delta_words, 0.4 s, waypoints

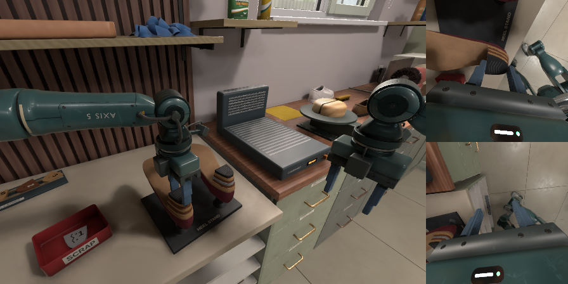R 286 305 296, -1 100 -1, 61 0 -79, 65. L -77 332 334, 0 100 -1, 62 -1 -78, 46. Base. Head 0 30. Camera 1316, 0 50 87, 100 0 0

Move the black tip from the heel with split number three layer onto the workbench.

R down 1 L up 5 away 1 cw 1 open 9 B500500500
